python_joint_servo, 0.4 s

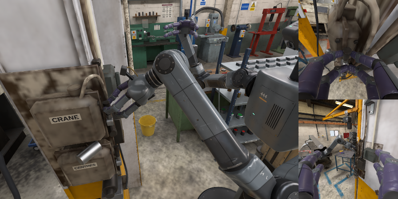R joints 17 60 52 100 -53 93 -115, 397 -425 1731, 58 81 -7, 81 -58 0, 151, tips 22 -87 176, 22 87 176, -22 87 176, -22 -87 176. L joints 78 16 -38 83 -141 88 -56, 792 -27 1553, 76 -23 -61, -19 -97 14, 16, tips 21 13 175, 22 -22 176, -22 -7 172, -22 7 172. Torso joints 881. Camera 739 449 1863, -14 -84 -52, -98 19 -4
right.servo_j([0.293, 1.043, 0.908, 1.751, -0.925, 1.616, -2.014])
right.gripper.move(0.151)
right.move_thumb(0.022, -0.087, 0.176)
right.move_index(0.022, 0.087, 0.176)
right.move_middle(-0.022, 0.087, 0.176)
right.move_ring(-0.022, -0.087, 0.176)
left.servo_j([1.369, 0.275, -0.670, 1.447, -2.457, 1.538, -0.981])
left.gripper.move(0.016)
left.move_thumb(0.021, 0.013, 0.175)
left.move_index(0.022, -0.022, 0.176)
left.move_middle(-0.022, -0.007, 0.172)
left.move_ring(-0.022, 0.007, 0.172)
torso.move(0.881)

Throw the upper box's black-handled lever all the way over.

right.servo_j([0.293, 1.044, 0.906, 1.740, -0.923, 1.620, -2.021])
left.servo_j([1.420, 0.216, -0.725, 1.387, -2.495, 1.579, -1.029])
left.gripper.move(0.001)
left.move_thumb(0.022, -0.001, 0.169)
left.move_index(0.022, 0.008, 0.164)
left.move_middle(-0.022, 0.008, 0.165)
left.move_ring(-0.022, -0.008, 0.165)
